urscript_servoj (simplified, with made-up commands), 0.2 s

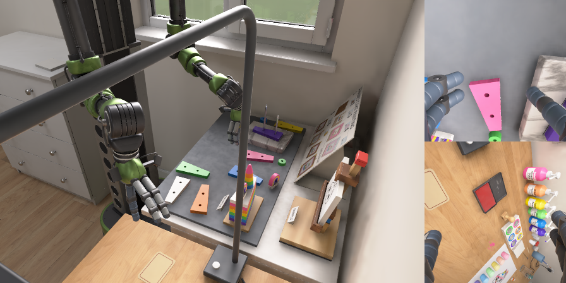R joints 17 6 101 -8 -106 -12, 565 -386 256, 62 -19 -76, 77 -1 64, 126, tips 0 -75 146, 12 74 147, -12 74 147. L joints -13 -8 90 -37 -94 -64, 402 216 91, 10 -1 -100, -17 98 -3, 74, tips 0 46 145, 12 -45 146, -12 -45 147. Torso joints 783. Base. Camera 1005 -658 835, -53 61 -59, 76 65 0
right: servoj([0.3020, 0.1112, 1.7581, -0.1396, -1.8418, -0.2114])
right: rq_move(0)
right: set_thumb([0.000, -0.075, 0.146])
right: set_index([0.012, 0.074, 0.147])
right: set_middle([-0.012, 0.074, 0.147])
left: servoj([-0.2265, -0.1372, 1.5740, -0.6467, -1.6412, -1.1158])
left: rq_move(105)
left: set_thumb([0.000, 0.046, 0.145])
left: set_index([0.012, -0.045, 0.146])
left: set_middle([-0.012, -0.045, 0.147])
set_torso([0.783])
set_base([0.000, 0.000, 0.0000])

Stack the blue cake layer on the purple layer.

right: servoj([0.3029, 0.1117, 1.7572, -0.1389, -1.8413, -0.2123])
left: servoj([-0.3609, 0.0608, 1.3287, -0.5889, -1.7215, -0.9761])
left: set_index([0.012, -0.046, 0.146])
